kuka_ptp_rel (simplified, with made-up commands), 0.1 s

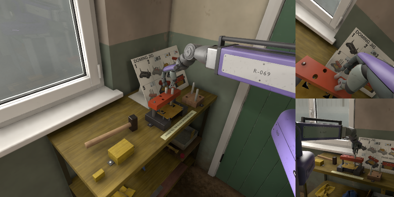R joints 41 82 32 10 -46 -16, 537 -377 935, 0 0 -100, 87 -49 0, 22, tips 15 29 122, 24 66 123, 7 66 123, -9 32 78, -18 32 70. Torso joints 703. Base. Camera 398 419 1367, 25 -80 -55, -95 -31 3

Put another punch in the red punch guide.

PTP_REL {A1 1.92, A2 0.32, A3 5.0, A4 1.47, A5 -1.29, A6 -3.20}
GRIP(22.1)
